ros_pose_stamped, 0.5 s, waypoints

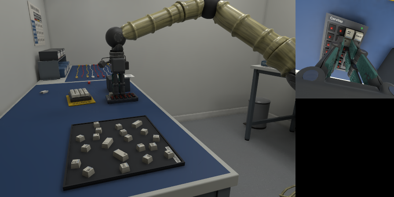R 810 -365 906, 0 0 -100, 32 -95 0, 15. Camera 652 521 1129, 3 -96 -28, -100 -3 -1
pose: {position: {x: 0.8102, y: -0.3652, z: 0.9057}, orientation: {x: 0.987, y: 0.161, z: 0.001, w: 0.001}}
gripper: {position: 0.0145}

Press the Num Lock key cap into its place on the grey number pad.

pose: {position: {x: 0.8101, y: -0.3647, z: 0.9051}, orientation: {x: 0.987, y: 0.161, z: -0.001, w: 0.001}}
gripper: {position: 0.0295}
